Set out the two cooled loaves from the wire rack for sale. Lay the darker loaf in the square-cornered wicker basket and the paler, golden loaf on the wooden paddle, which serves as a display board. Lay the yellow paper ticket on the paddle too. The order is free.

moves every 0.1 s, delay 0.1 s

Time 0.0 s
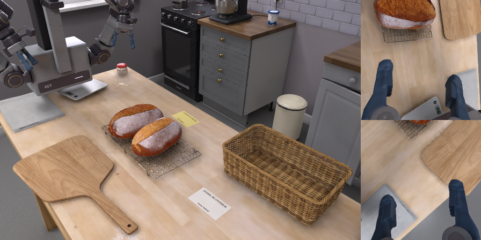C532 R360620533546589497518487403072e292597562 L437620584492587451406476474072e424598659

hold
R500498500 L500498500
R500493500e500493500 L500493500e500493500
R500485500e500485500 L500485500e500485500
R500476500e501477501 L500476500e499477499
R500469500e504471504 L500468500e495471497
R500467500e505469505 L500467500e494469497
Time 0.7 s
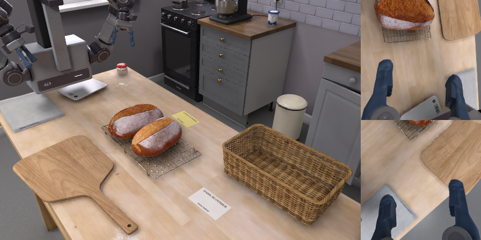C532 R360616533546589497518487403072e292593562 L437616584492587451406476474072e423595659

R500468500e503470503 L500469500e496470498
R500471500e501471501 L500471500e499471499
R500472500e499472500 L500472500e501472500
R500472500e500471500 L500472500e500472500
R500472500e499472499 L500473500e501472500
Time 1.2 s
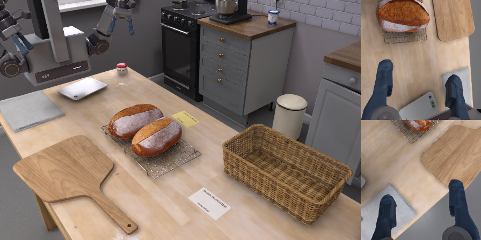C532 R360604533546589497518487403072e293582563 L437604584492586451406476474072e422583658

R500472500e500472500 L500472500e500472500
R500472500e500472500 L500472500e500472500
R500473500e499473499 L500473500e501472500
R500476500e496475496 L500476500e505474503
R500483500e494480494 L500483500e507480504
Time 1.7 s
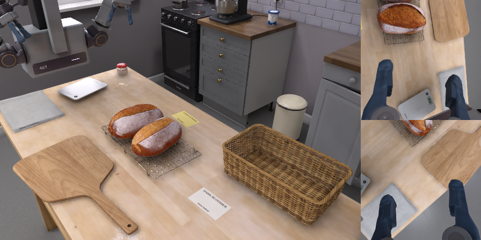C532 R360593533546589497518487403072e293570563 L437593584492587451406476474072e422572658

hold
hold
R500499500
hold
hold
B501501499
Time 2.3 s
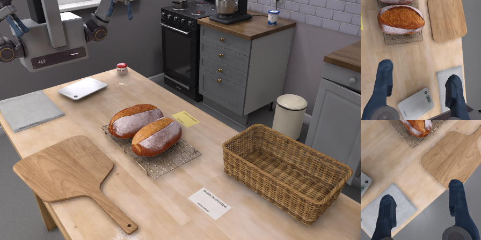C532 R360588533546589497518487403072e291565562 L437588584492587451406476474072e424567659

B506505496
B514511492
B522516487
B529522483
B535527479
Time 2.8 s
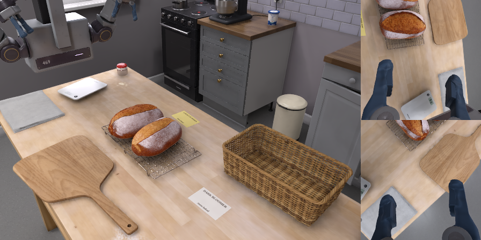C532 R365588530546589495515487402072e296565561 L444588579490587451406476477072e431567656

B541531475
B546534472
B550536470
B552538469
B554540468
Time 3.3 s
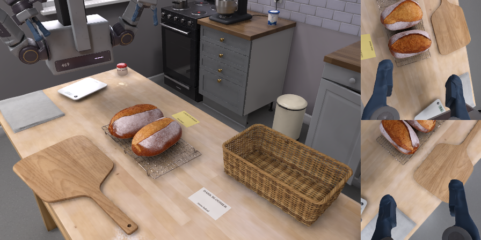C532 R386588518545589490504487401072e323565557 L470588558485587452404476488072e468567634

B555541467
B555540467
B553538468
B549536470
L500500500 B545534472
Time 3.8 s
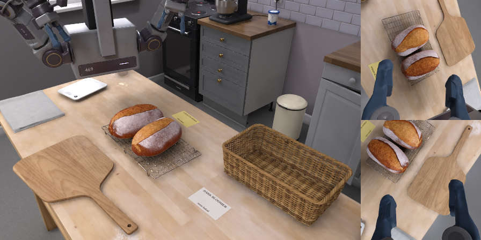C532 R405588504544589485493487401072e344565550 L492588535479587454403476499072e496567613

B541531475
B536527479
B529522483
B521516487
B514510491
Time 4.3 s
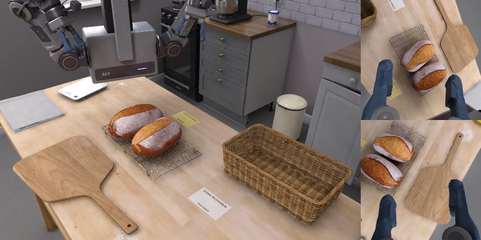C532 R418588493542589481485487402072e362565543 L508588516476587456403476507072e519567592

B507505496
hold
hold
hold
hold
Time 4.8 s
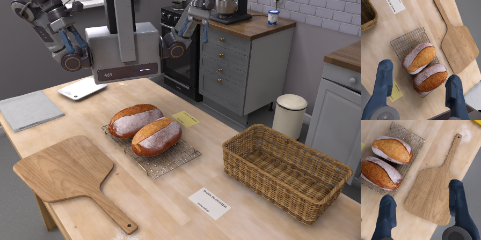C532 R419588491542589481484487402072e365565542 L509588513475587457403476508072e523567588

L503504499499501500478
L506510497499503499500
L513521493498506499500e518510504
L519531489497509498500
L526542486496511498500
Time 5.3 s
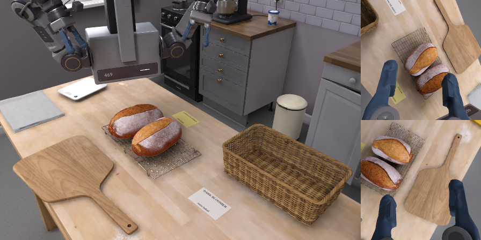C532 R419588491542589481484487402072e365565542 L512592512474586456403477512057e525568588

L531549484494513498500
L534553482494515498500
L535555482494515497500
L535556481493515497500
L536557481493515497500
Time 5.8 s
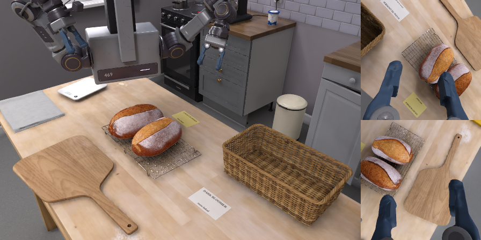C532 R419588491542589481484487402072e365565542 L524612505468584456407481531050e538578587

L536557482493515497500
L536556482493515497500
L536556482494516497500
L536556482494516497500
L536557482493515496500
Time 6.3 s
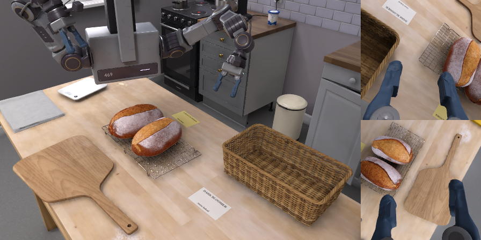C532 R419588491542589481483487402072e365565542 L538634497462581456415488552050e544588582

L535557482493515496500
L531555485493514497500
L526552487494514497500
L518547492495512497500
L511540495496509497500
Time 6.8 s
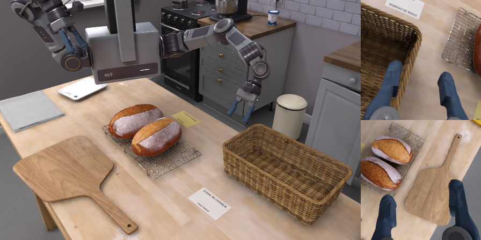C532 R419588491542589481483487402072e365565542 L550655491456579458427496569050e546599571

L505530497497507498500
L503520499
L501511499
L501505500499501500500
hold
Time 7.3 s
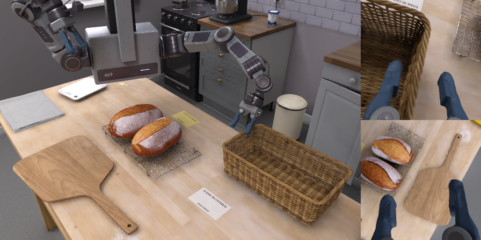C532 R419588491542589481484487402072e365565542 L552665490454579459433499574050e546606567

L500501500
hold
hold
L500502500500500500480
L500505500
L500510500
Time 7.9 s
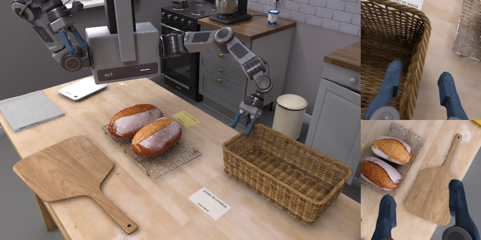C532 R419588491542589481484487402072e365565542 L552666490454579459433500574050e546607567

L500515500500500499500
L500518500
L500518500
L500514500499500500460
L500509500499500500464
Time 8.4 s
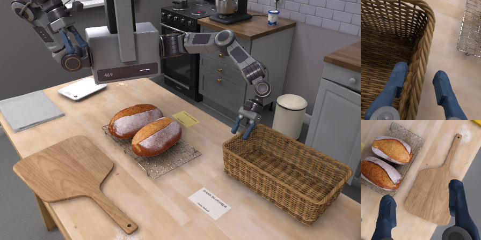C532 R419588491542589481484487402072e365565542 L552672490454579459433500575031e547609566

hold
hold
L499501500500499500500
L497501500501498500500
L493501499501496500500
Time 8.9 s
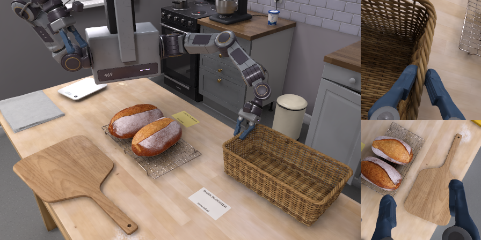C532 R419588491542589481484487402072e365565542 L552673490454579458433501575009e547611567

L488501499501493500500
L482501499500490500500
L477501499500488501500
L475501499500488501500
L475501499500488501500
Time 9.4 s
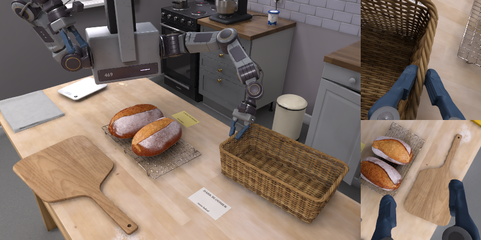C532 R419588491542589481484487402072e365565542 L547673490460579454426502567008e549609570

L478501500501490501500
L483500500501492502532
L489500500
hold
L496500500500498501500
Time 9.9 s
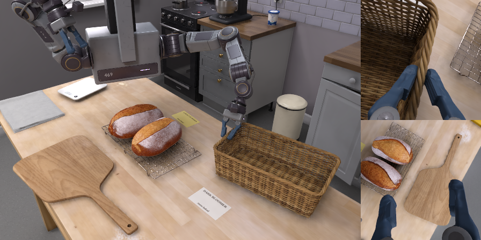C532 R419588491542589481483487402072e365565542 L540674489465579450419501558008e550608574

hold
hold
L500500500
hold
hold
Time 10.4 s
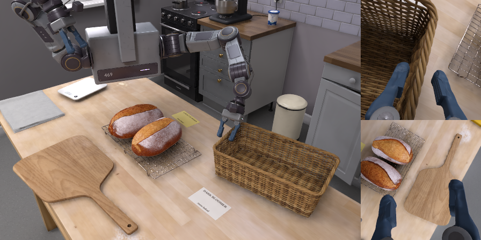C532 R419588491542589481484487402072e365565542 L539674489465579449418501557036e550608574

hold
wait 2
L500495500
L500488500
R500501500 L500475500500502500500
R500503499500499500500 L498465501500503501532
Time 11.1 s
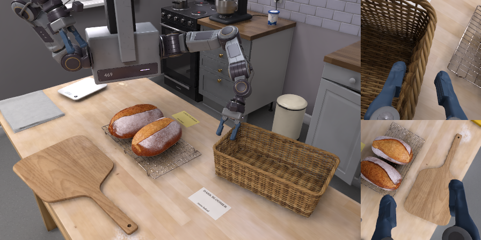C532 R419588491542589481484487402072e365565542 L540672489465579449418501557041e550608574

R499510497501497499500 L490459503500506501500
R497519494502494497500e481512491 L480461506500508502500
R495533490503490495500e471521484 L466470509499510502500
R493545488504487494500e466531476 L454480512498511502500
R492555485504484492500 L445488515498512503500
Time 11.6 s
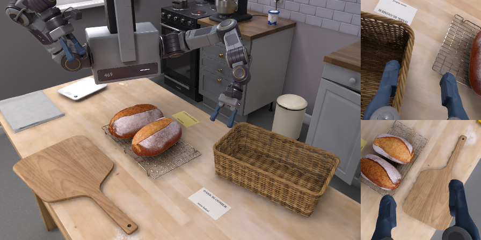C532 R418595489546588486490489401072e361568539 L533657491459578452424500565061e549601577

R492560484504483492500 L441493517498512503500
R491562483505482491500 L438496518498512503500
R491563483505482491500 L437497518498512503500
R490563483505481491500 L437497518498513503500
R490564482505481491500 L437497518498513503500
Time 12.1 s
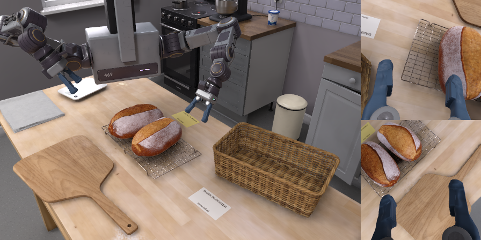C532 R415619482557582504514496401072e349583528 L509655498450575457435499576072e550600580

R490564482505482491500 L437497519498513503500
R490563482505482491500 L437497518498512503500
R490559484504483492500 L441498517498511503500
R491553485504485493500 L447498515499510503500
R493541489503489494500 L459499512499508502500
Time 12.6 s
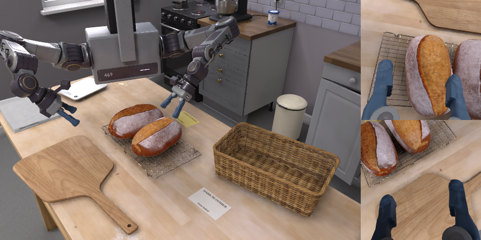C532 R411644476562574525538500408072e350593518 L485654505441572464448500585072e548598576

R495528492502492496500 L471498509499506502500
R497516496 L483499505
hold
L497500501
hold
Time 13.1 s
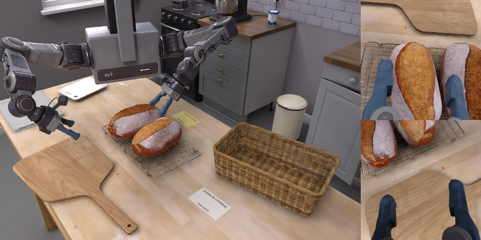C532 R410653473563571533546500411072e355598513 L476653507437571467453500589072e545597572

hold
hold
B496501502
B486503508
R500501501 B472506516
B459509523
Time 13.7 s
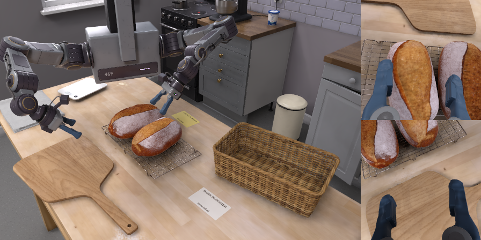C532 R411653476562571534548500412072e355598515 L476653512438571466452500588072e545597576

B450511528
B444511531
B443511532
B447511530
B454510526
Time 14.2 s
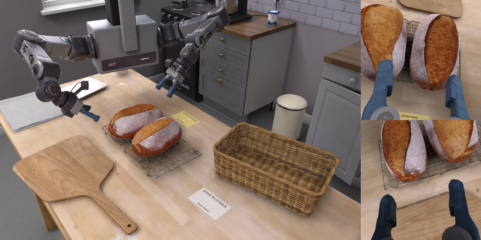C532 R420654504558571541557500418072e360598534 L481654546442571460443500582072e542597615

B465507519
B479504512
hold
hold
hold
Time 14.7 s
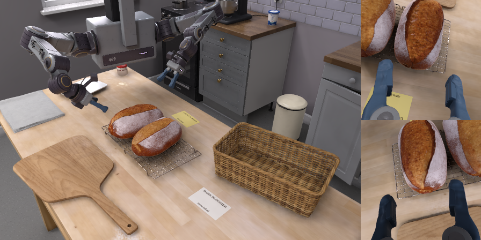C532 R423654516556571543561500421072e361598546 L481653562444571456438500579072e539597638

hold
hold
hold
R500502500499500501500 L500502500501500498500
R500506500497500503500 L500506500502500496500
R500512500494500505500 L500512499503500493500
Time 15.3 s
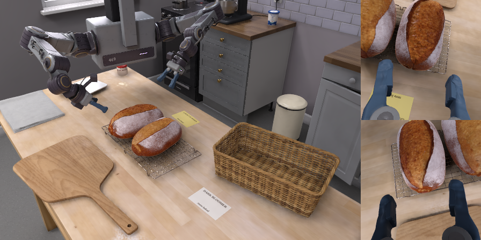C532 R423654516556571543561500421072e361598545 L481654561444571457439500579072e539597637

R501518500490501508500 L500518499505499489500
R501524500487501511500 L499524499507499485500
R501528499485501513500 L500528499509499482500
R501530499483501514500 L500531498509499480500
R501530499483501514500 L500531498509499480500
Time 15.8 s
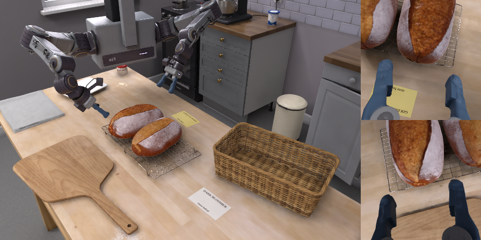C532 R423661516547582533561497421072e362597545 L481661561456582462438503579072e534593630

R500529499484501513500 L500529498509499481500
R500526500485501512500 L500526499508499483500
R500520500488501509500 L500520499506499486500
R501513500492501506500 L500514500504499490500
R500507500
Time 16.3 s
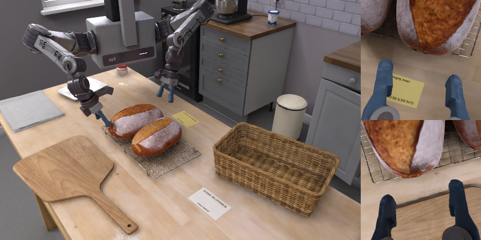C532 R423673515531594513561490421072e365596545 L481673560480594473439510579072e522590616

R500503499498500502500
R500501500 L500501500
hold
hold
hold
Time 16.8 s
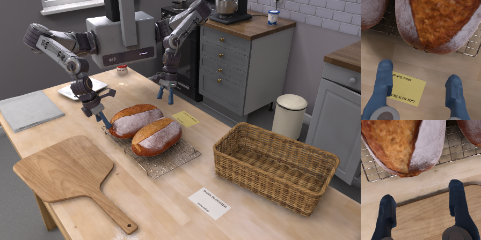C532 R423674515529595510561490421072e366595545 L481674560483595474439511578072e521590615

R501504500499500501500 L499504500501500499500
R501509500497501503500 L499509499503500497500
R501519500495501506500 L498518499505500494500
R502527501493501509500 L498526498507499491500
R504531502492501510500 L495531496508499490500
R507532504492501510500 L494532494508499489500
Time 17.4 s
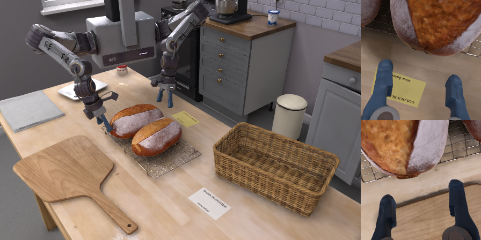C532 R424679515524597506561490421072e369596544 L481679560488597478439510579072e517591610

R510526507493501508500 L490526492506499492500
R512518509495501506500 L488519491504499494500
R514510511 L486511490
R514505511499500501494 L486505489501500498494
R512502510 L487501490
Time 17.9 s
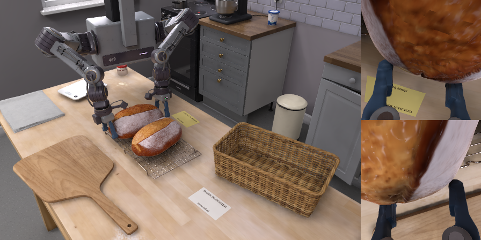C532 R428688518513599497561490422072e378598541 L477688557499599486439510579072e506596600

R511500508500500500500 L489499491500500500500
R509497507500500500493 L491497493500500501497
R507495506500500500490 L493495495500500501490
R506491504500500499505 L494491496499500501505
R505486503500500499506 L495486497499500500505
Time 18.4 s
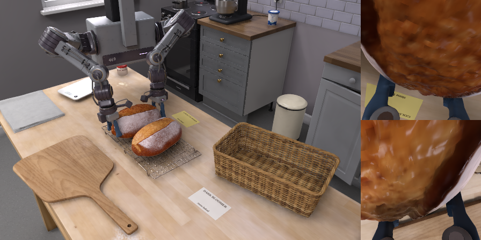C532 R431688521513599497561490421059e381598541 L474688554500599487439510579061e502597598

R504476502 L496476497
R503466502 L497466498
R503455501 L497455497
R502447501 L497447498
R502442501 L498441498
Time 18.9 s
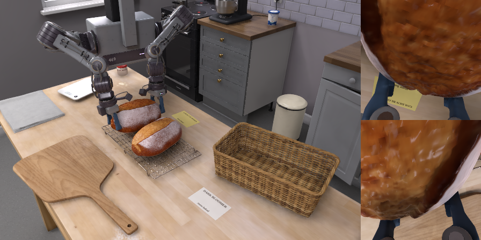C532 R432679521513599496561489421057e379592544 L473679553500599487439511579066e501592601

R502440501 L498439498
R502442501 L498442498
R502447501 L498448499
R502459502e499486512 L498459499
R502470502 L498470499
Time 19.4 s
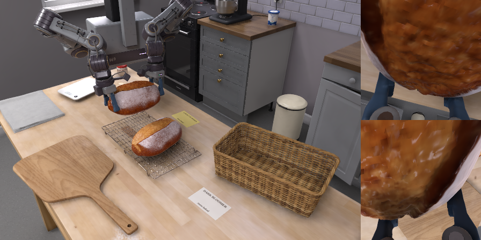C532 R432657521513599496561489421066e376582551 L473657553500599487439511578066e499581609

R502482502 L498482499
hold
hold
hold
L498498499
